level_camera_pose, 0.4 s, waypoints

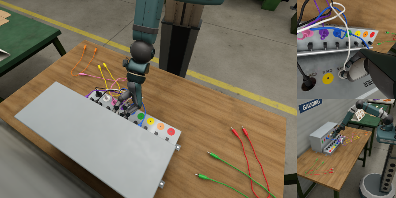R -119 462 242, -76 34 -56, 57 76 -32, 0, tips 17 35 124, 17 57 125, 6 45 63. Camera 1447, -1 83 55, 100 1 0
R470616310424534444557576468000t500500500i500500500m500500500

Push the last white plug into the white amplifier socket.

R470615310424533444557576467000t500499500i500499500
